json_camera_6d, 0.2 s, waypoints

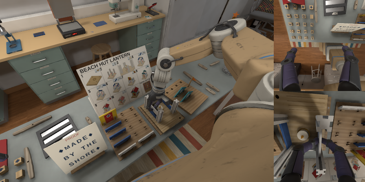R 90 95 724, -7 70 71, -83 35 -43, 0, tips 0 -8 146, 0 9 146. L -379 190 278, -1 66 75, 79 -46 41, 126, tips 0 75 146, 0 -74 147. Base. Head -38 48. Camera 679, 0 -67 -75
{"right": {"position": [0.090, 0.095, 0.724], "rotation": [0.554, 0.618, -0.557, -0.829, 0.351, -0.435], "gripper": 0.000, "thumb": [0.000, -0.008, 0.146], "index": [0.000, 0.009, 0.146]}, "left": {"position": [-0.379, 0.190, 0.278], "rotation": [-0.617, -0.591, 0.520, 0.787, -0.458, 0.413], "gripper": 0.126, "thumb": [0.000, 0.075, 0.146], "index": [0.000, -0.074, 0.147]}, "base": [0.000, 0.000, 0.000], "head": [-0.665, 0.840]}

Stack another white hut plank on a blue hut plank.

{"right": {"position": [0.090, 0.101, 0.730], "rotation": [0.553, 0.621, -0.555, -0.830, 0.350, -0.435], "gripper": 0.000, "thumb": [0.000, 0.005, 0.140], "index": [0.000, -0.010, 0.137]}, "left": {"position": [-0.379, 0.190, 0.278], "rotation": [-0.617, -0.591, 0.520, 0.787, -0.459, 0.413], "gripper": 0.126, "thumb": [0.000, 0.075, 0.146], "index": [0.000, -0.074, 0.147]}, "base": [0.000, 0.001, 0.000], "head": [-0.652, 0.841]}
